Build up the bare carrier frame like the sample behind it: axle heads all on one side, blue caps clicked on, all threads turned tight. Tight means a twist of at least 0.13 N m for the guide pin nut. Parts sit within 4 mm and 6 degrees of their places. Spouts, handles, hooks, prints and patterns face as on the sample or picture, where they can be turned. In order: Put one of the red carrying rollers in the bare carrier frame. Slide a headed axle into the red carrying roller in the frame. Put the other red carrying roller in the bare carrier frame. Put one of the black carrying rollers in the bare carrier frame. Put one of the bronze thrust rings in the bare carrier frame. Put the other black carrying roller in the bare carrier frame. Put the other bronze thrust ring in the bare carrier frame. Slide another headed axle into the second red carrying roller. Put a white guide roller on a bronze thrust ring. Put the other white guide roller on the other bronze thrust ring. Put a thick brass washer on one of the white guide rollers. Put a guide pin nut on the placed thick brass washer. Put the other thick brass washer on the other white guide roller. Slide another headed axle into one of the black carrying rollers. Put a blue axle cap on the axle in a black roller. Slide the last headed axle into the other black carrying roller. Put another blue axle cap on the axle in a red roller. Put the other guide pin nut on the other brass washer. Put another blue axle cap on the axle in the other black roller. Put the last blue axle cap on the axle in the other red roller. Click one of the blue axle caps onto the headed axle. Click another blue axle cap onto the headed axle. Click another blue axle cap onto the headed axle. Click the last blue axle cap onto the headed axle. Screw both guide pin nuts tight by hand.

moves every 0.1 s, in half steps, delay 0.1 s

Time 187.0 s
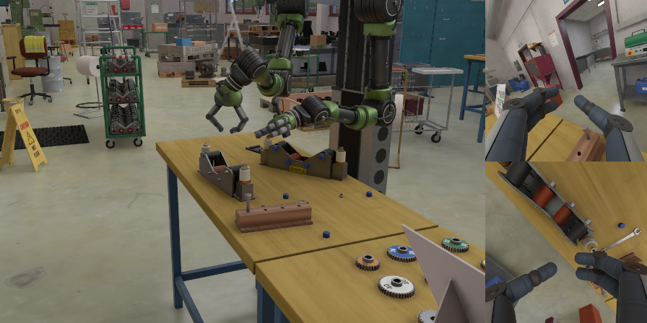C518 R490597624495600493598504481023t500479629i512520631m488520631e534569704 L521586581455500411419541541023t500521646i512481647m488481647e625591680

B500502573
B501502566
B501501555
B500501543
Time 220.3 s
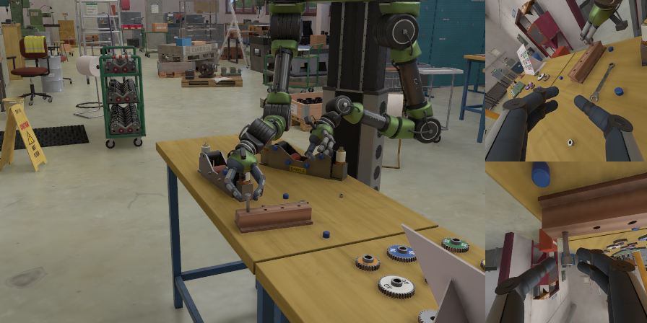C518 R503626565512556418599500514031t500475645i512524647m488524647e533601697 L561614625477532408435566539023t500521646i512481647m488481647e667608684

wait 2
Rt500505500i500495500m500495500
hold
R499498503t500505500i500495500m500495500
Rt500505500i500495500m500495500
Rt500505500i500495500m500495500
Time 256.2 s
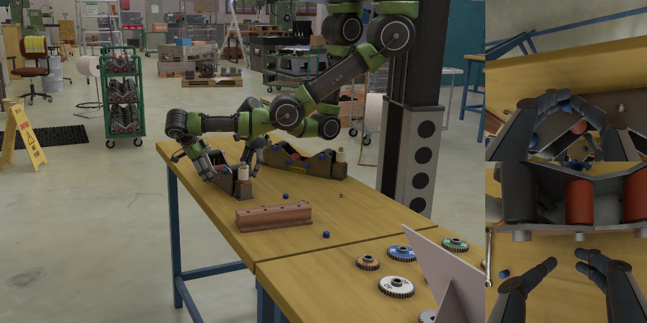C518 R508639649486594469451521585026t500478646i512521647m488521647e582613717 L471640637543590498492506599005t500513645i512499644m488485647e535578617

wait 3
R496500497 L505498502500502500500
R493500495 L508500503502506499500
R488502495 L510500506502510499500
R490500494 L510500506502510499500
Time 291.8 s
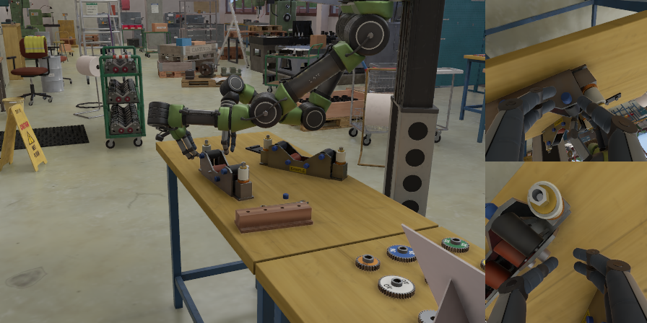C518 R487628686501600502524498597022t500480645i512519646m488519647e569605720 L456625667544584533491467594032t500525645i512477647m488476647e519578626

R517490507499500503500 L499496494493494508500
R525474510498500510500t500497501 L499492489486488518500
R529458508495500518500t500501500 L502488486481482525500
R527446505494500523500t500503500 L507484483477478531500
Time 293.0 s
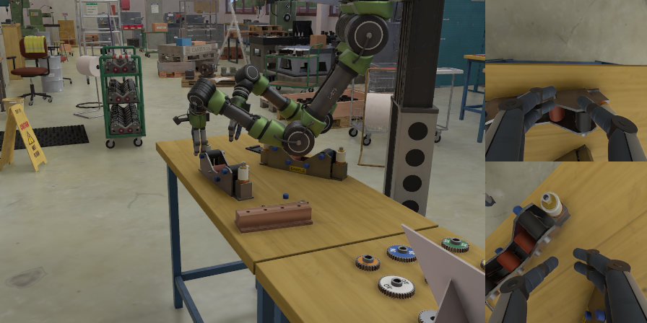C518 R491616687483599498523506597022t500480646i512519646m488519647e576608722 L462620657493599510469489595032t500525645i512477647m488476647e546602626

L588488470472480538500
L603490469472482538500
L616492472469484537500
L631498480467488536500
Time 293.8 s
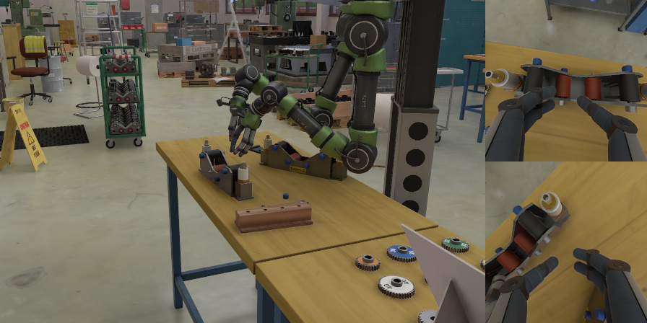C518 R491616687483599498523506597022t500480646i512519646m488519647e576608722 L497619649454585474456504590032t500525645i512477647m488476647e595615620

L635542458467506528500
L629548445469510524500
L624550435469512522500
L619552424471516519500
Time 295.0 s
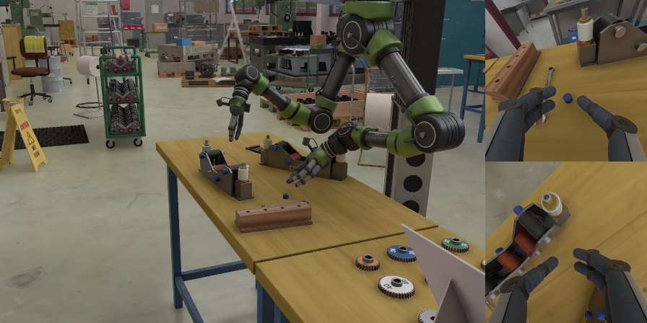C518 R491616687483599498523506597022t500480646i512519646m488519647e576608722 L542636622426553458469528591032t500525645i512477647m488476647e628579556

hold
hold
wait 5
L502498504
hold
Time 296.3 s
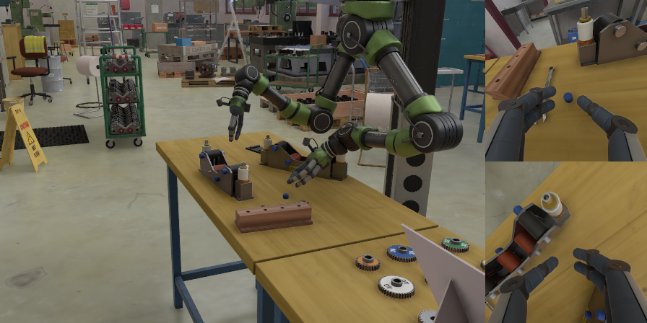C518 R491616687483599498523506597022t500480646i512519646m488519647e576608722 L542636622426553458470529591032t500525645i512477647m488476647e627579555

L476538492499500498500
L472542489500502500500
L472538489
L477528489
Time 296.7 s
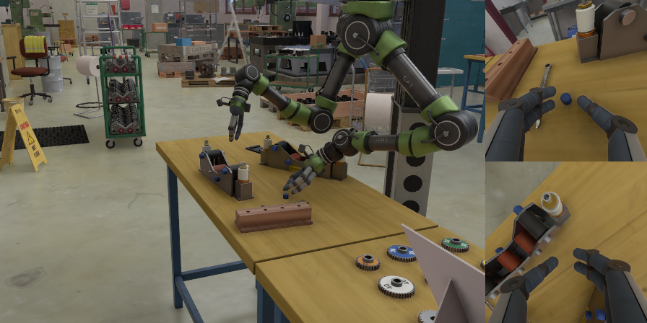C518 R491616687483599498523506597022t500480646i512519646m488519647e576608722 L538642620427554458470530591032t500525645i512477647m488476647e646582572

L484516495
L494510496501500502500
L499504498
hold
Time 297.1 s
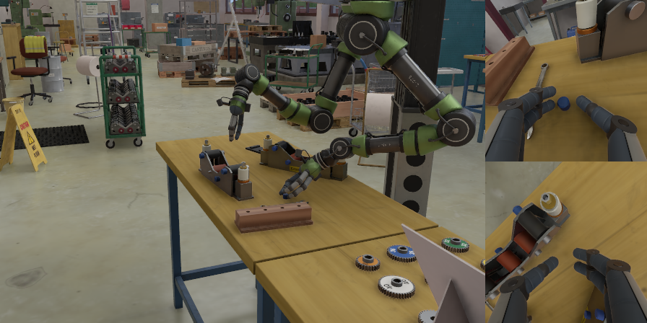C518 R491616687483599498523506597022t500480646i512519646m488519647e576608722 L536645619426553458469529591030t500524645i512477647m488476647e656584590

hold
L503502501499500498500
hold
Lt500502501
hold
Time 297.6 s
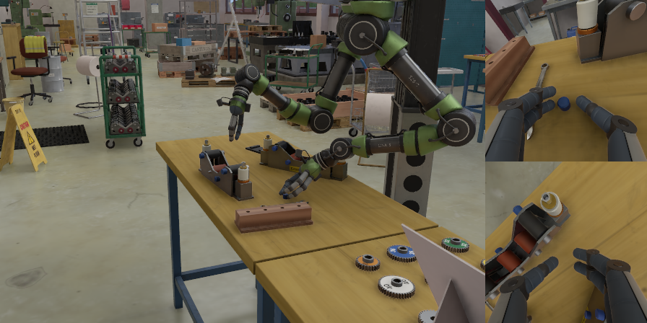C518 R491616687483599498523506597022t500480646i512519646m488519647e576608722 L536645619426553459469528591030t500523645i512477647m488476647e656584590

hold
R505514493 Lt500496501i500505500m500505500
R510532484 Lt500496500
R517564467 Lt500495500i500505500m500505500
R521586452 L502502499t500494500i500505500m500505500
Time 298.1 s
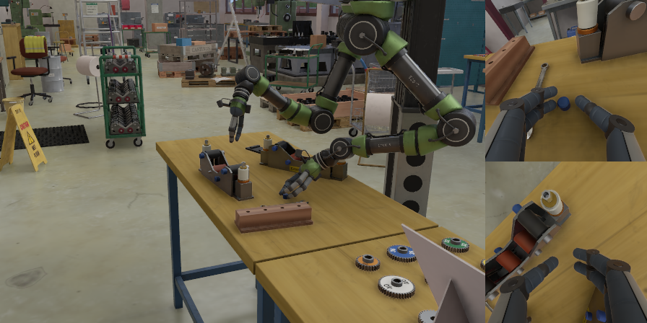C518 R492618686483599498523506597022t500480646i512519646m488519647e577608722 L536645619426553459469528591025t500521646i512480647m488479647e656584590

R522600445 Li500505500m500505500
R519598444 Lt500495500i500505500m500505500
R514578455 Lt500495500i500505500m500506500
R506554468 Lt500499500i500505500m500501500
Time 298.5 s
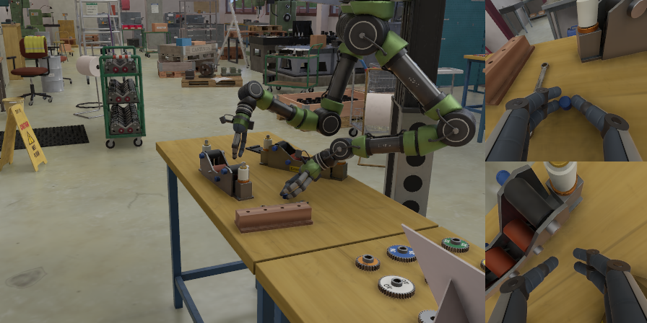C518 R495633678483599498523506597022t500480646i512519646m488519647e584611721 L536645619426553458469529591014t500516646i512485647m488484647e656584590

R503528483 Li500505500
L501496502i500506500
L501484502i500506500
L497466504t500498499i500501499m500503499
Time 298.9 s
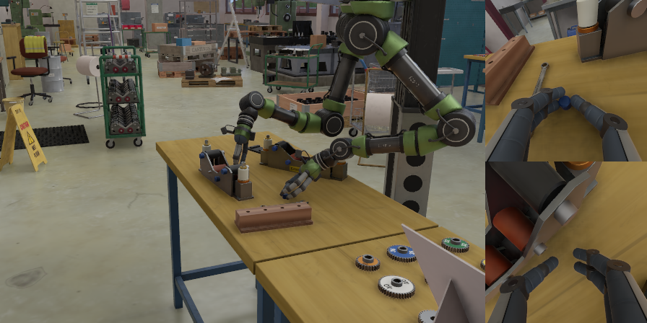C518 R496640674483599498523506597022t500480646i512519646m488519647e586611721 L536645619426553458470529591011t500515646i512490647m488484648e656584590

L480444514504500500500t500495498i500502498m500505498
L460428527508502503500t500492497i500503498m500508498
L434414542513502503500t500490496i500504498m500509497
L414410551515504504500t500492497
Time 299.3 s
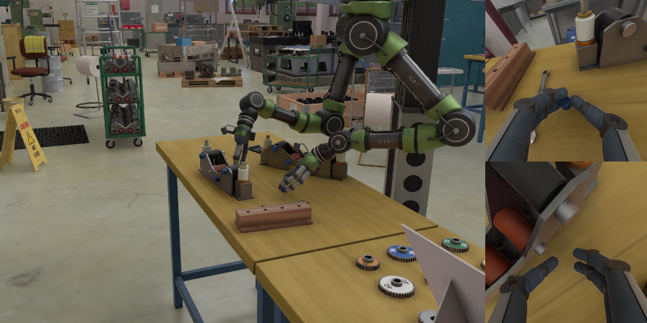C518 R496640674483599498523506597022t500480646i512519646m488519647e586611721 L533638620426554459470527591007t500513645i512494645m488484647e656585592

L399410558519504502500m500510496
L392414557520506499500t500494498
L386420558522508494500i500501500
L383426557523512489500
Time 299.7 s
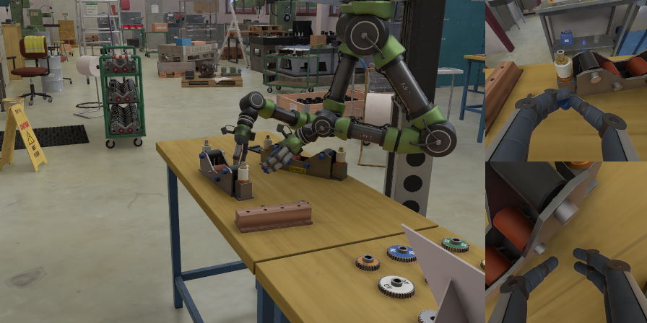C518 R496640674483599498523506597022t500480646i512519646m488519647e586611721 L520626628425556465470519594004t500512644i512497644m488484647e645597601

L383444553528516480500
L387464547531518472500
L394488539531520467500
L404504532529522464500
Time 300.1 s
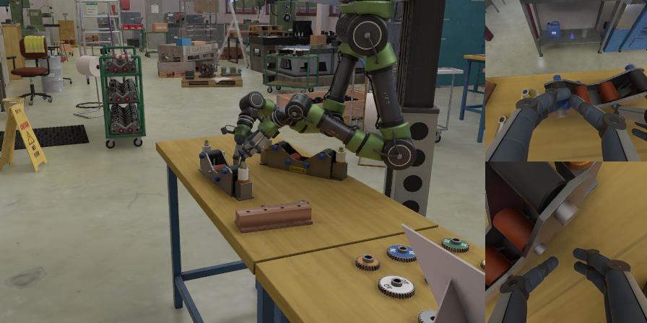C518 R495640674483599498523506597022t500480646i512519646m488519647e586611721 L499615638429568480479506597004t500512645i512498644m488484647e619611615

L414518524528522462500
L421524521528522462500
L428530517528522462500
L432532516528522462500
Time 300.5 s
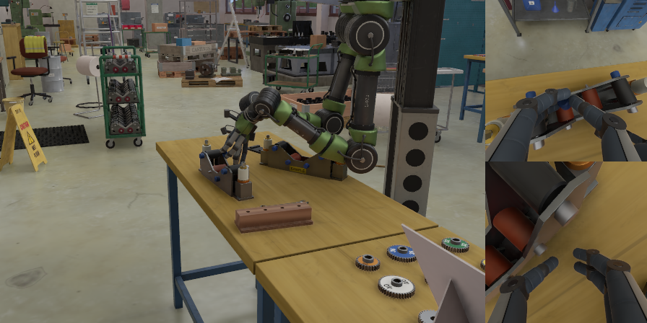C518 R495640674483599498523506597022t500480646i512519646m488519647e586611721 L484618643444583500491494599004t500512645i512498644m488484647e592615621

L436536516528520462500
L440538514527520460500
L444540514527520460500
L449540514527520460500
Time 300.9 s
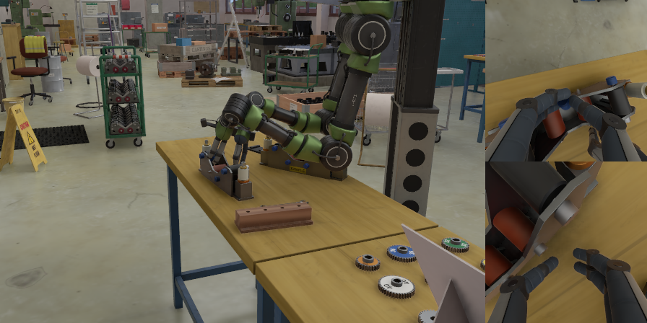C518 R495640674483599498523506597022t500480646i512519646m488519647e587611721 L473624646464591519499479598004t500512645i512498644m488484647e572612620

L453540514528518462500
L458540514528518462500
L464540513527518460500
L469538515527518460500
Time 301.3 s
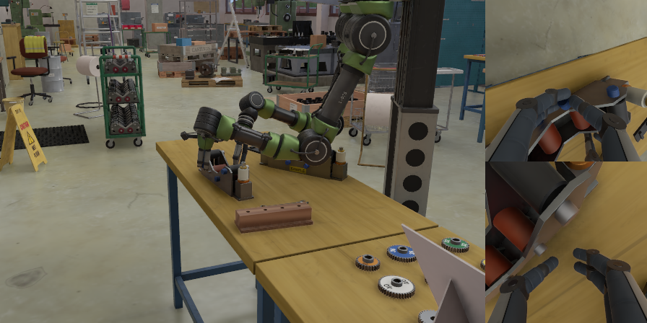C518 R495640674483599498523506597022t500480646i512519646m488519647e587611721 L466631648486593535503465594004t500512645i512498644m488484647e555606618

L477536516527518460500
L483532515525518461500
L491526513524516463500
L500520513522514467500
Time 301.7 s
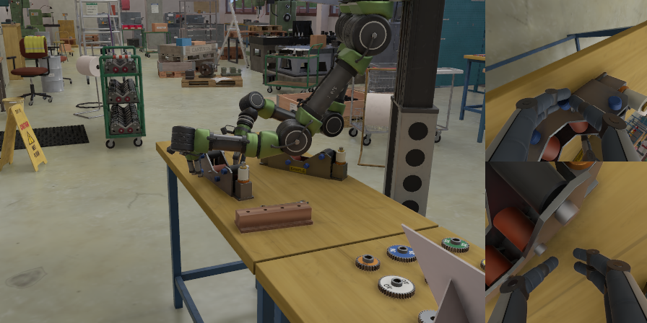C518 R495640674483599498523506597022t500480646i512519646m488519647e587611721 L461638651514585550503449586004t500512645i512498644m488484647e539597616

L511512513515508477500
L519506511509504487500
L518500509t500495498m500511496
hold
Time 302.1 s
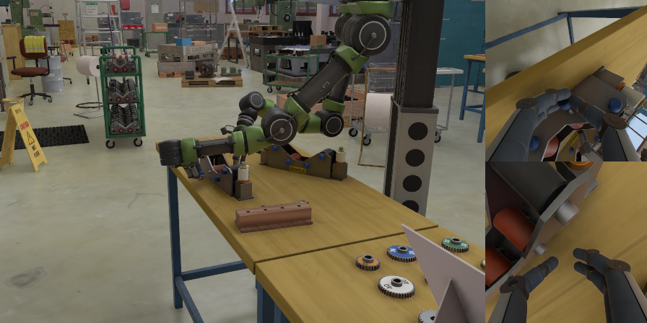C518 R495640674483599498523506597022t500480646i512519646m488519647e587611721 L461641653530576558499440580004t500512645i512498644m488484647e529589615

L506498504
hold
hold
hold
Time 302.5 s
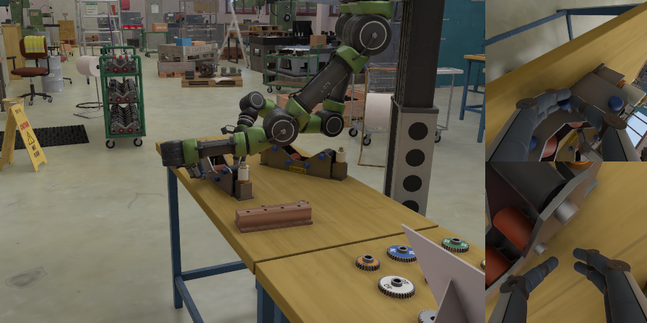C518 R496640674483599498523506597022t500480646i512519646m488519647e587611721 L463641654530576558499440580004t500512645i512498644m488484647e530590615

hold
R497500499 L505498502500502500500
R492500497 L506498504498504501500
R487500495 L509496505498506501500
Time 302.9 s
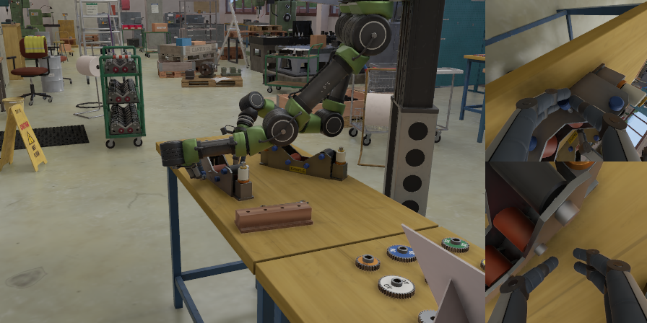C518 R495640674483599498523506597022t500480646i512519646m488519647e587611721 L463641654530576558499440580004t500512645i512498644m488484647e530590615

R488500495 L510496506499506503500
R492500497 L510494506499506503500
R495500498 L512496507499506503500
L512496507
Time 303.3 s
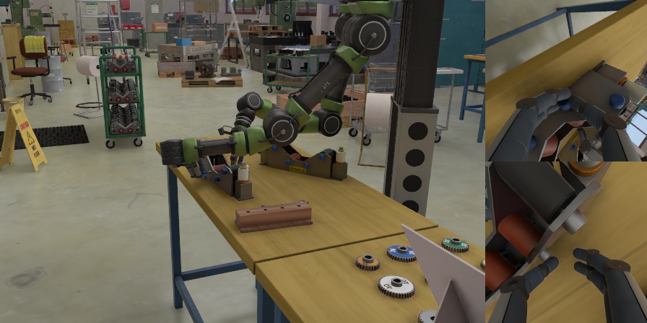C518 R493640673483599498523506597021t500480646i512519646m488519647e585611720 L464640655531577556503440580004t500512645i512498644m488484647e530590616

Rt500499500 L512498507
L512498507
Rt500498500 L512498505
L514498506
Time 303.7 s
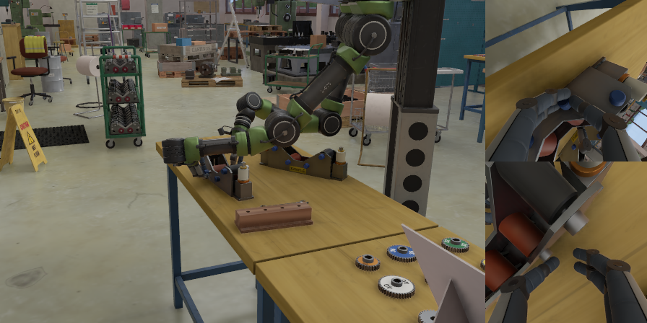C518 R493640673483599498523506597020t500481645i512519646m488519647e584610720 L466640656532577555504440580004t500512645i512498644m488484647e532591616

L512498505
Rt500497500 L512498505
L509500505
L508498503
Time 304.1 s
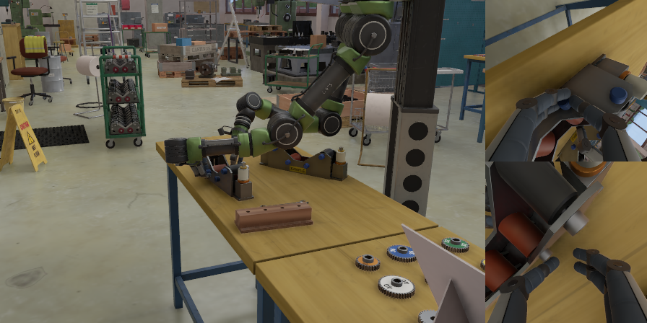C518 R493640673483599498523506597020t500481645i512519646m488519647e584611720 L467640657532577555504440580004t500512645i512498644m488484647e534593617

Rt500497501
Rt500496501 Lt500496499m500512495
L505500502
Rt500496502
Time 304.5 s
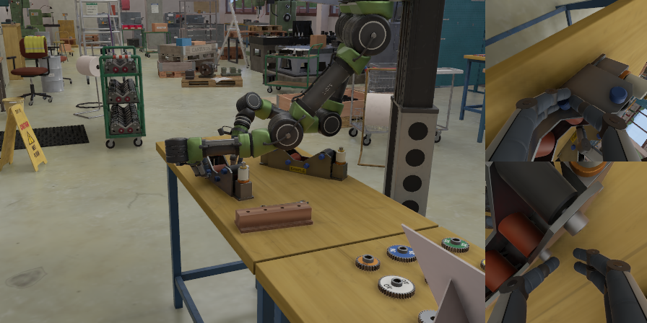C518 R493640673483599498523506597020t500481645i512519646m488519647e584611720 L467640657532577556504440580004t500512645i512498644m488484647e534594617

Rt500495502
hold
hold
Lt500497499m500509497
Rt500495501 Lt500499500m500503499
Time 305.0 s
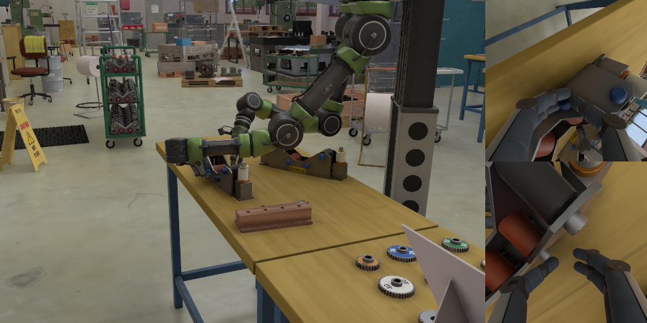C518 R493640673483599498523506597021t500481645i512519646m488519647e584611720 L467640656532577556504440580004t500512645i512498644m488484647e534594617

Lt500501500i500499500m500499500
Lt500503500i500498500m500498500
Lt500504500i500496500m500497500
Rt500495502 Lt500506500i500495500m500497499
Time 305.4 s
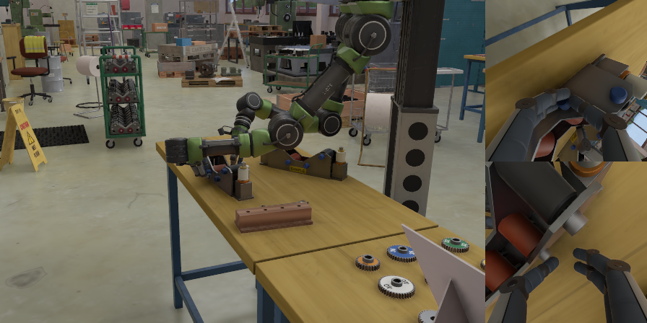C518 R493640673483599498523506597021t500480645i512519646m488519647e584611720 L467640657532577556504440580006t500512644i512497644m488482647e534594617

Lt500514501i500483501m500491499
Rt500494502 Lt500517502i500483502m500494500
Rt500494501 Lt500518503i500486502m500498500
Lt500518503m500501500
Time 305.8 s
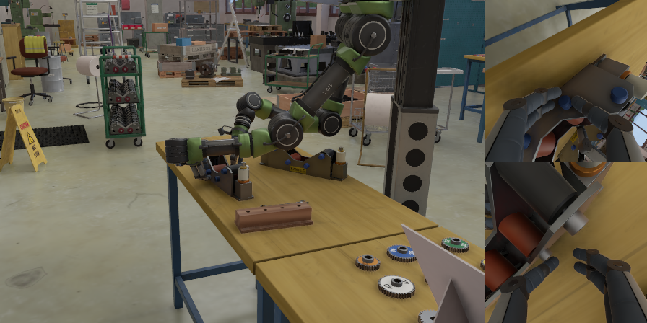C518 R493640673483599498523506597021t500481646i512519646m488519647e584611720 L467640656531577556504441580022t500517643i512482645m488475647e534594617

Lt500518503i500496501
Lt500518503
L508496507t500517503
Rt500493502 L504494505t500517503
Rt500492502 L500488500t500518504
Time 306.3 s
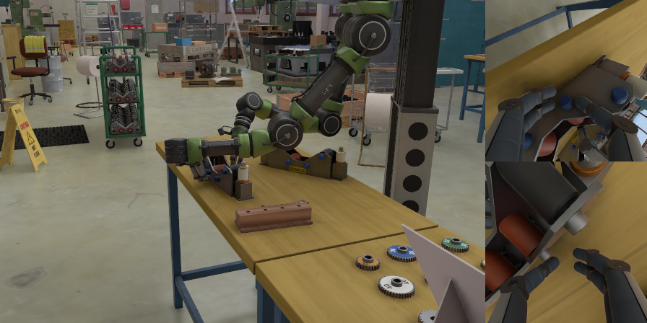C518 R493640673483599498523506597020t500481645i512519646m488519647e584611720 L467640656531577556503441580029t500523644i512477647m488476647e534593616

L494482492
Rt500492501 L488476484t500515503
L488478484
L488482486500502500500t500505501
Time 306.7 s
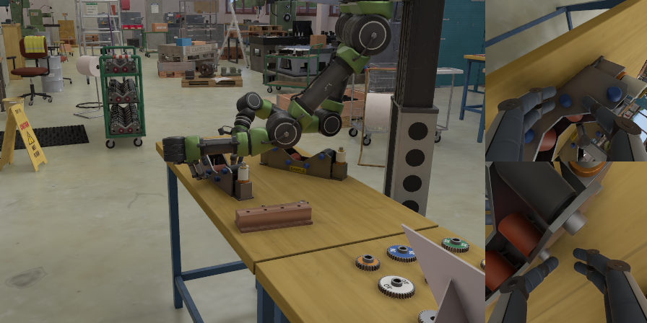C518 R493640673483599498523506597022t500480646i512519646m488519647e584611720 L465638654532577556504440580041t500534647i512477647m488476647e532592616

L491490491t500491499
Lt500486498
Rt500496501 Lt500487498
R497498499
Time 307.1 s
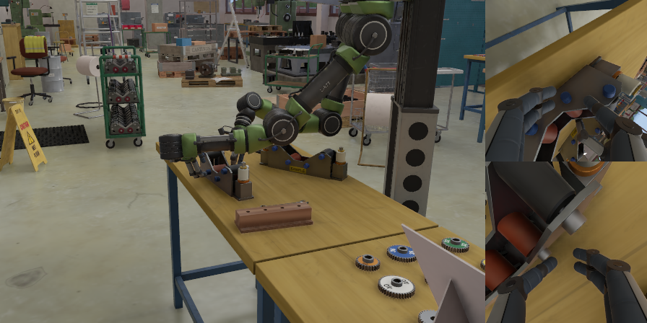C518 R493640673483599498523506597023t500478645i512519646m488519647e584611720 L464636653532577555504440580042t500535647i512477647m488476647e530590615

Rt500496501
hold
Rt500497502
Lt500499500
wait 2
Rt500496501
